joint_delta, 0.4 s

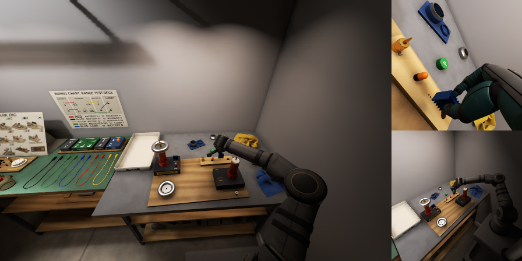R joints 53 59 81 97 -99 61 44, 591 -34 946, 1 -30 -95, 100 4 0, 4, tips 13 28 104, 14 51 105, 5 37 54. Torso joints 522. Base. Head -3 34. Camera 29 153 1513, 82 -5 -56, -6 -100 0

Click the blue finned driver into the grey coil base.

R674419647725547530587496t501510497i501491497m500501499 T498 B500500500 E499500
